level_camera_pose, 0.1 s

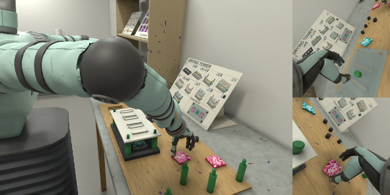R 136 405 530, 0 100 0, 83 0 55, 59, tips 13 4 105, 20 75 105, 6 75 105. L 6 318 969, 0 100 0, -100 0 9, 37, tips 13 -15 104, 20 -64 105, 5 -64 105. Base. Camera 450, 1 37 93, 100 -3 0
R534601383500600500583500555059t500500500i500500500m500500500 L502579492500600500400500509037t500500500i500500500m500500500 B500500500

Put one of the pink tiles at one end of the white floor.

R534603383500600500583500555059m500500501 L502579492500600500400500509036
